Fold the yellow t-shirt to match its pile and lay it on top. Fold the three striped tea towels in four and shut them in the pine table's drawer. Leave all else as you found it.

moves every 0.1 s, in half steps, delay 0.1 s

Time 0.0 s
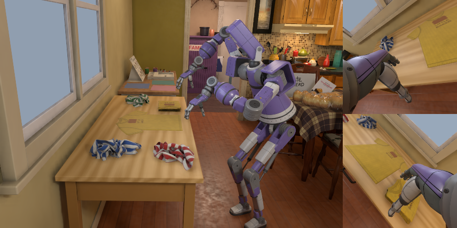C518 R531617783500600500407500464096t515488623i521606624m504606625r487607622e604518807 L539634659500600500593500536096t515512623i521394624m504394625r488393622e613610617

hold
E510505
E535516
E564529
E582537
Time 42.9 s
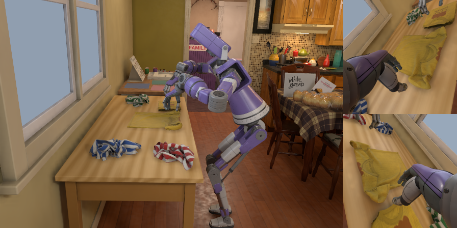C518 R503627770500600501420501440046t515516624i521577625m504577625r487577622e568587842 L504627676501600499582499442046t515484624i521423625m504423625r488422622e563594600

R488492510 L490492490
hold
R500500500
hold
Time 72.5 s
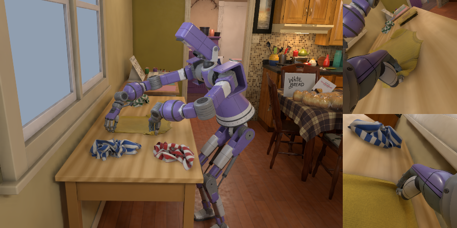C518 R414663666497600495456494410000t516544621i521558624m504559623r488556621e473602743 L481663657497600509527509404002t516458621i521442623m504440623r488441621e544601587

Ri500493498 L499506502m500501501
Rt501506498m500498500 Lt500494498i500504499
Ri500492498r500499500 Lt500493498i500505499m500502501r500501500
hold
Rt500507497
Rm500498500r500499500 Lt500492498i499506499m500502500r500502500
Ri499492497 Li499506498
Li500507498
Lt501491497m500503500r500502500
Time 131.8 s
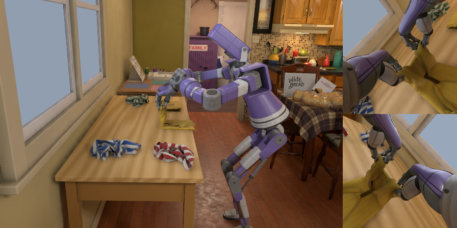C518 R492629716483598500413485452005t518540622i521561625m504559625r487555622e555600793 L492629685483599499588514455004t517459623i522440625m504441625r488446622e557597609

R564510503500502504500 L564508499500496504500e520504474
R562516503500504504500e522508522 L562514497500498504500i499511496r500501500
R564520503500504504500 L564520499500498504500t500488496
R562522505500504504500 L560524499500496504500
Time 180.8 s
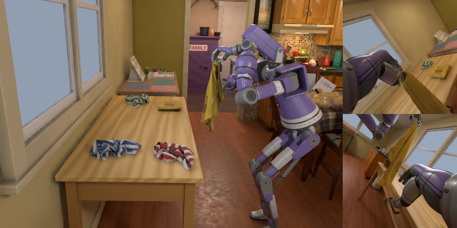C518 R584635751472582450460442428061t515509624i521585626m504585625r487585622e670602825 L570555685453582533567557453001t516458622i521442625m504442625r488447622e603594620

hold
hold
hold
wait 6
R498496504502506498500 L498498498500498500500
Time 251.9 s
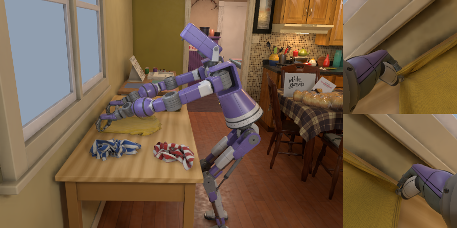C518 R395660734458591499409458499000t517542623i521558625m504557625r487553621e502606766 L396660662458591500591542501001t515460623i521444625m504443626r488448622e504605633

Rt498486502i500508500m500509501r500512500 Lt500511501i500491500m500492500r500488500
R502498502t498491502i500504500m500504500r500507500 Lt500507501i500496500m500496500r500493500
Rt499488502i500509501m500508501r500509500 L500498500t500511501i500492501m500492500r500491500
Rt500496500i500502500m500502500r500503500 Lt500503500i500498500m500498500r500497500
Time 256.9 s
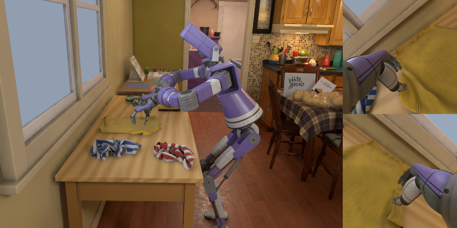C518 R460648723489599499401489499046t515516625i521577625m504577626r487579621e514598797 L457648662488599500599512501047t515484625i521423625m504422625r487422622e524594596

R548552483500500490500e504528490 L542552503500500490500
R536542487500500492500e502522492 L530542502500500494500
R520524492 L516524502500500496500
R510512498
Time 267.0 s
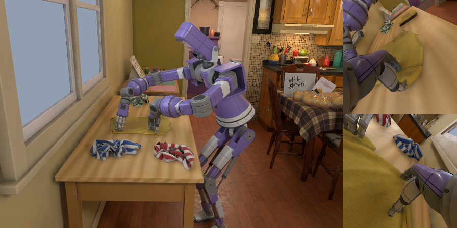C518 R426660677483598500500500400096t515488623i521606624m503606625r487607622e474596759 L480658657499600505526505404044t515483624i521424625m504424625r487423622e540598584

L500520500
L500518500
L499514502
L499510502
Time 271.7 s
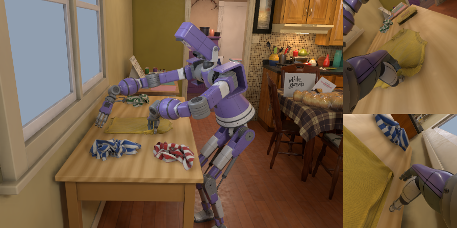C518 R397653673469595499492497400084t515497625i521596626m504597625r488598622e471596738 L479662661498600505526506404003t516460622i521442625m504443624r487445622e537601587

R514478480494516483500t500508499i500492499m500495500r500490500
R517484479495518481500t500510500i500495500m500493500r500493500
R519488480494518478500t500511500i500495500m500488500r500491500
R519488480494518478500t500511500i500493500m500488500r500494500e496486494
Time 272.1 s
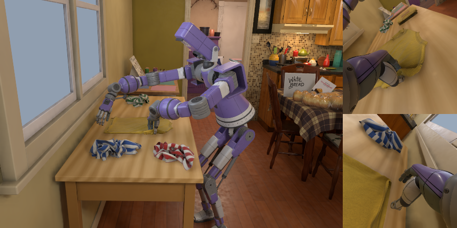C518 R401650670480598499481495402069t515505625i521588625m504590625r488589622e470594738 L479662661498600505526506404003t516460622i521442625m504443624r487445622e537601587

R521492478494518478500t500510500i500488500m500488500r500489500e497484497
R523496479495518481500t500501500i500498500m500499500r500494500e499490502
R522496483494516483500t501506500i500496500m500498500r500493500
R517500490496512488500t500502500i500497500m500496500r500497500
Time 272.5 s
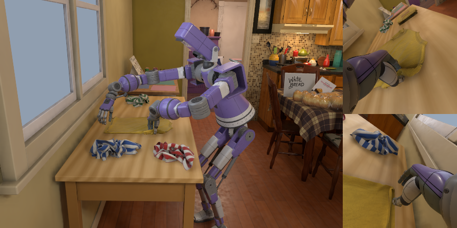C518 R406648665495600496467494406051t515514625i521581625m504580625r488579622e470591737 L479662661498600505526506404003t516460622i521442625m504443624r487445622e537601587

R509500495498506493500t500503500m500495500r500495500
Rt500504500i500495500m500495500
Ri500498500m500499500
R498502499t501511498i500494499m500498499
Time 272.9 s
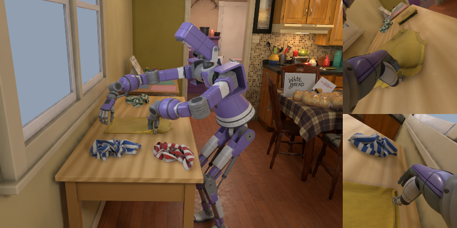C518 R408648664498600495464495407042t515519625i521576625m504575625r488574622e470591738 L479662661498600505526506404003t516460622i521442625m504443624r487445622e537601587

Rt500501500i500498500m500499500
Rt500506499i500495500m500497500
R500502500t499497500i500500501m500499500r500499500
R504510500t500498500
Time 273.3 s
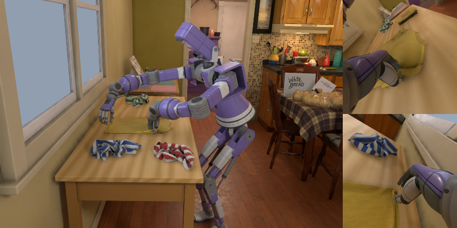C518 R408648664498600495464495407032t515525624i521571625m504572625r488574622e470591737 L479662661498600505526506404003t516460622i521442625m504443624r487445622e537601587

R509520499t500498501i501500500r500498500
R516534498m500499500
R520540499t500501500m500498500r500498500
R520538499i500499500
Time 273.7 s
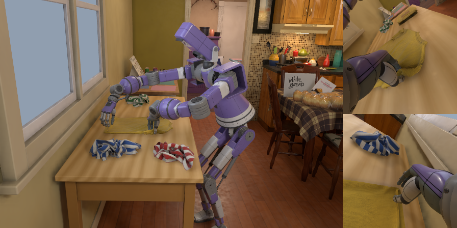C518 R411654664498600495464495407034t515523625i521571626m504572625r488572622e470594739 L479662661498600505526506404003t516460622i521442625m504443624r487445622e537601587

R513526501
R507516498
R503506499
hold
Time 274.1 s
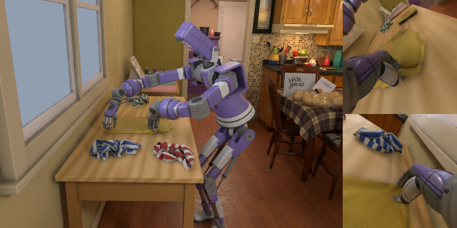C518 R413658664498600495464495407032t515523624i521570626m504571625r488571622e471596740 L479662661498600505526506404003t516460622i521442625m504443624r487445622e537601587

hold
R499502502
R497510501
R498518499
R498524499
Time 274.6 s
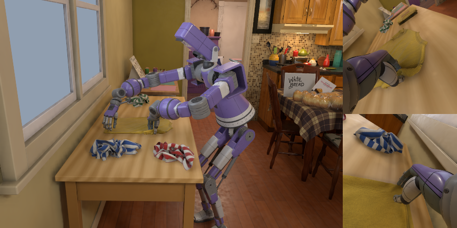C518 R412658664498600495464495407032t515523624i521570626m504571625r488571622e471596740 L479662661498600505526506404003t516460622i521442625m504443624r487445622e537601587

R498522499
R500516500
R500512500
R498510499
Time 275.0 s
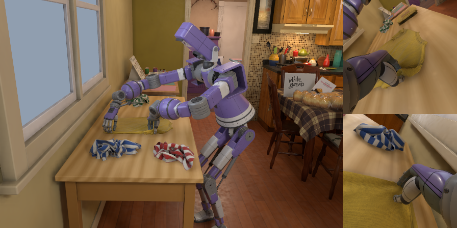C518 R412662664498600495464495407032t515523624i521570626m504571625r488571622e471599739 L479662661498600505526506404003t516460622i521442625m504443624r487445622e537601587

Rt500502501i500498500m500498501r500498500
R499508502t500503500i500497499m500499500r500494500
Rt501511498i499493498m500498499r500494500
R500510504t502518495i499490497m500495498r500494500
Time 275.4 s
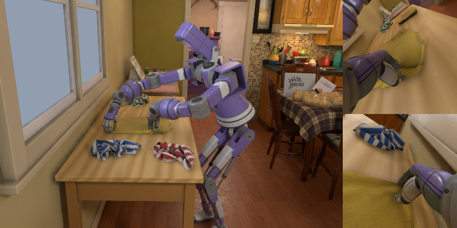C518 R412662664498600495464495407030t515524624i521568625m504569625r488568622e471599739 L479662661498600505526506404003t516460622i521442625m504443624r487445622e537601587

R501508503i499491498
R501504503
R499504502t500505499i500497500m500497500r500498500
R499504504t500503500i500497500r500498500
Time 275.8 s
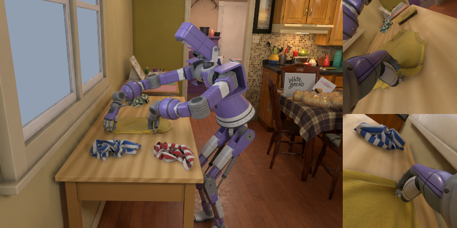C518 R413663665498600495464495407007t517539620i520559623m504565624r488563622e472599739 L479662661498600505526506404003t516460622i521442625m504443624r487445622e537601587

R501506503t500503500m500497500r500498500
R500506504t500504500i500496500m500497500r500497500
R500508504t500504499i500496499m500497500r500497500
Rt500505499m500497500r500497500
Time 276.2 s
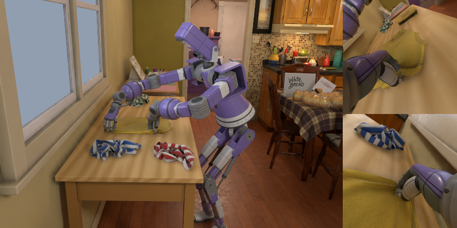C518 R413663665498600495464494407003t517542621i520557624m504562624r488560622e472599740 L479662661498600505526506404003t516460622i521442625m504443624r487445622e537601587

R500508504i500495499m500497500r500497500
R502508505m500497500
R502510505t500505498i500494499r500498500
Rt500507498i500493498m500497500r500498500
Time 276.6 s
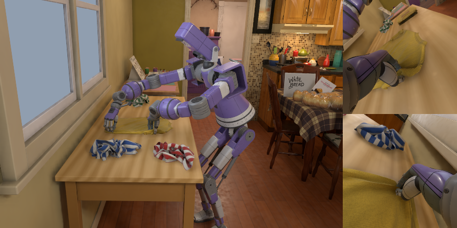C518 R413663665498600494464494407001t517542621i520557624m504559624r488557622e472599741 L479662661498600505526506404003t516460622i521442625m504443624r487445622e537601587

R502510505
Ri500493498r500498500
Rt500508497m500498499
Ri500492497m500498499
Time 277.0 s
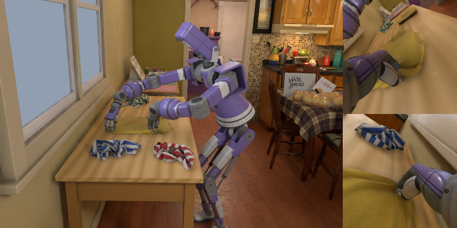C518 R413663666498600494464494407000t517543622i521556624m504557624r488554622e472599741 L479662661498600505526506404003t516460622i521442625m504443624r487445622e537601587

Rr500499500
Rm500498500
hold
R500510504 L501508498
R500504506498498499500 L500500500499502497500
R501498509495498502500t500508497i499492497 L500490504497502497500
R500488515492498503500 L500476511494502498500
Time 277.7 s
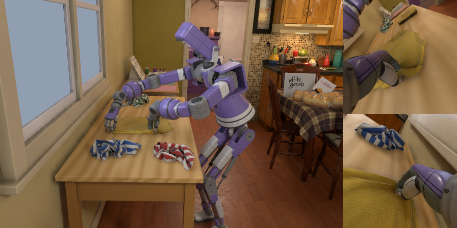C518 R413663666498600494464493407000t517543622i521556624m504556624r488553622e472599742 L479662661498600505525506403003t516460622i521442625m504443624r487445622e537601587

R502478518490498504500 L500466517493504497500
R500472522485498505500i499491497m500498499r500499500 L499462525491504496500
R499476523483496506500 L499466530491504496500
R499482525481496505500 L499472534488504497500
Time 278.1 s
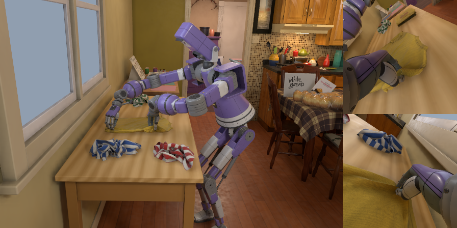C518 R413658670494599485466484407000t517543622i521556624m504556624r488553622e473600751 L479655665501600500523499403003t516460622i521443625m504442625r487445622e532596590

R500484526480496507500t500509497 L500476539486504497500
R500486528480494507500i500491497 L498482544486504497500e457472537
R499490530478494506500 L497486546486504497500
R499496530478494506500 L498494544484506496500
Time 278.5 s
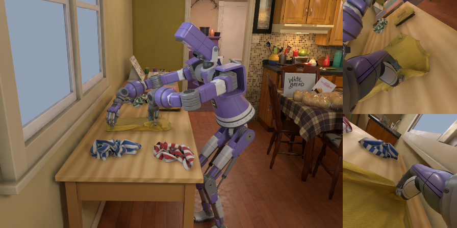C518 R413655675490595471471469409000t516543622i521556625m504556624r488552622e477604759 L479651673503599490520490403003t516460622i521443625m504442625r487445622e523590597

R500502528479494505500r500499500 L500500543482506497500
R500506528479492505500m500498500 L501506541482506497500
R498508527478492506500 L500512539482506497500
R500512528478492506500 L500518539480506496500
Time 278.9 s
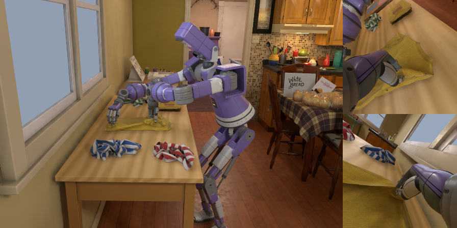C518 R413655680489589456477455414000t516543622i521556625m504555624r488552622e481611763 L479651681505597478516477404003t516460622i521443625m504442625r487446622e515588608

R499514530478492506500t500510496i499490497m500498499 L499520540479506498500t500488496
R498516532481494505500 L500522539481506499500
R498518532481494503500 L499526536481506499500
R501518524484494502500m500498499r500499500 L500524528486504499500m500504499r500501499
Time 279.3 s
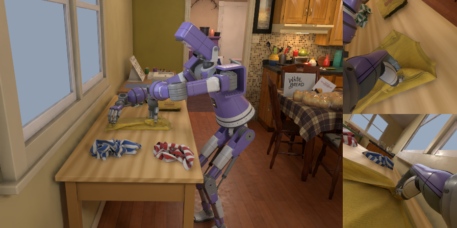C518 R412657686487581443483442421000t516542622i521555625m504555624r488552622e484618762 L478655688505593464511464407003t516460623i521443625m504442625r487446622e509588621

R502516518488496502500t501511496 L500520522488504497500i499508497e485496544
L500510511e494498521
Li499509497m500504498r500501500e497498507
Ri499490496m500497499
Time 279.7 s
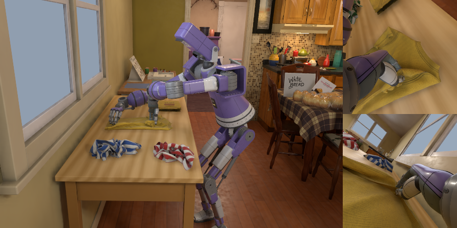C518 R412659689488577437485436425000t516542622i521555625m504555624r488551622e485620760 L478658692505590457508457410003t516460623i521443625m504443625r487446621e507587626

hold
R499500502 L500500500
Lt500487495
Rt501512496
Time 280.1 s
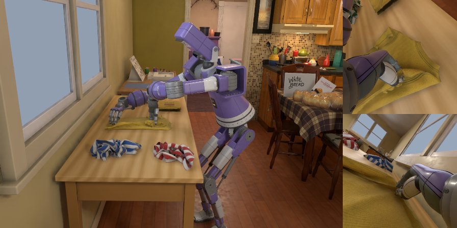C518 R412659689488577437485436424000t516542622i520555625m504554624r488551622e485620760 L478658692505590458509457410002t516460623i521443625m504443624r487447621e507587626

R499500502
R498502510503502499500i500489496 L499502504501500503500
R497504518507504498500t501511496i500489496 L499502508t500488496
R499504519509504499500t500506497i500492497m501499499r500501500 L499500508504498501500t500489496i500508498
R499500513509502499500t499497500i500499499m500503501r500506500 L499500508506498502500i500507498m501503499
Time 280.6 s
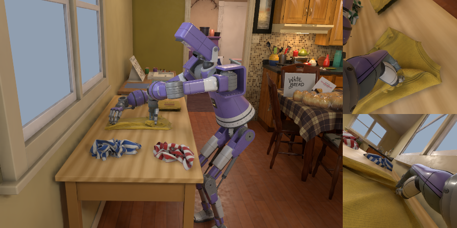C518 R412660691487579440484439423000t516543623i521556626m504554624r488551622e485619763 L478659693504591458509458410003t516461623i521443625m504443624r487447621e507588626

R499500508510500497500t499492502i500503500m500505501r500509500e496482511 L500500506506500500500t500494498i500505499m500501500r500498500
R500498504510500497500t499492502i500504500m500505501 L500500506506500500500t499502500i499499499m500498500r500494500
R500498506509500499500t499490501i500507500m500505500r500507500 L498500506506500500500t499509501i500494500m500494500r500490500
R500500506507500498500t500496500i500503500r500503500 L500500506t499507501i500496500m500496500r500494500
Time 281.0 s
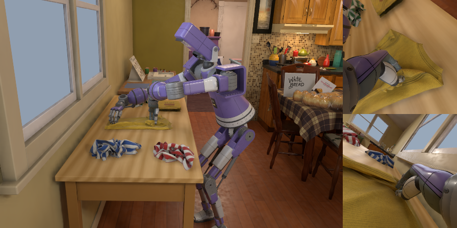C518 R412660693488583446482444419008t515536624i521559625m504559625r488559622e485616765 L478659694504593462510462408005t516462623i521442625m504442625r487443621e508589625

R499498504510500497500t500495500i500505500m500505500r500505500 L500500506504500500500t499511501i500492501m500493501r500492500
R500498506512500496500i500503500m500503500r500503500 L499500508506500500500t499504500i500497500m500497500r500496500
R500498511517500496500t500497500i500503500m500503500r500503500 L499500513510500502500t500505500i500495500m500495500r500494500
R500500517521502495500t500498500i500502500r500502500 L499498519514500503500t500501500i500498500m500498500r500498500
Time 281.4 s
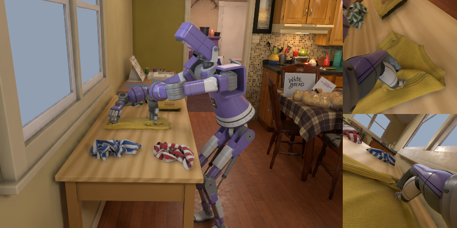C518 R412660695490587452481451415019t515530624i521564625m504564625r488564622e484613766 L478659696504594466510466407022t515472624i521435625m504435625r487435621e508590625

R499496519524502494500 L499498525514500501500t500503500i500496500m500496500r500497500
R497498523528502494500t500498500m500501500 L496500531516500502500t500503500r500497500
R497498523528504494500t500499500r500501500 L499500536516500502500t500503500i500497500m500497500
R499496525526504493500t500498500i500501500m500502500r500502500 L498500538516500502500t500503500m500498500r500498500
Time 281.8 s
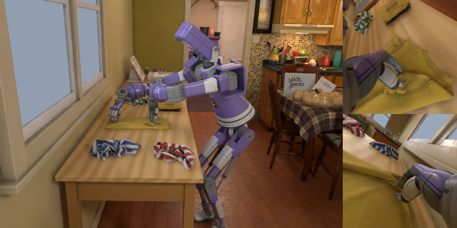C518 R412660699493595469479468408022t515528624i521565625m504565625r488566622e482607769 L477659702502597476511476403028t515475624i521431625m504431625r487431622e509593625

R500492528524506492500 L500498543514500501500
R500488528522510494500t500498500i500502500m500502500r500502500 L501498548514500501500i500499500m500499500r500499500
R498482532519512495500 L500496549513500501500r500499500e503534525
R500474532517512496500t500498500i500502500m500502500r500502500 L501492548513500501500t500501500i500499500m500499500r500498500e506540524
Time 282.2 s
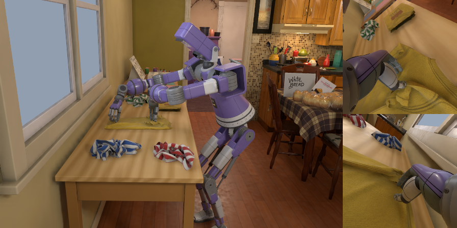C518 R412659705496599483473483405025t515527624i521566625m504567625r488568622e481602770 L477658710501599485511485402032t515477624i521430625m504430625r487430622e509596627

R505466532512510496500 L500484532510496502500i500499500r500499500e504524510
R509458527510508497500t501498500i500502500m500502500r500502500 L502478516507492503500i500499500m500499500r500499500
R515452523508504497500e508464529 L504470506506488502500
R520452521506502496500t500498500i500502500m500502500r500502500 L504464501504488500500
